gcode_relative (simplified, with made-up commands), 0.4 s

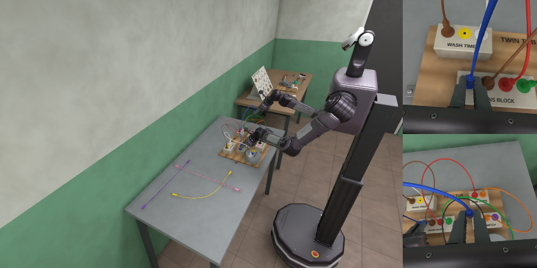R 580 -186 278, 62 0 -79, 1 -100 0, 11. L 600 5 67, 62 1 -78, 1 -100 -1, 11. Base. Camera 123 1290 1095, 45 -70 -56, -85 -52 -4

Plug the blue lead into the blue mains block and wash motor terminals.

T1 G91 G1 X-0.5 Y0.2 Z0.3 A0.0 B0.0 C0.0 S5.9
T2 G91 G1 X-1.2 Y0.5 Z-13.2 A0.5 B0.9 C0.0 S0.5
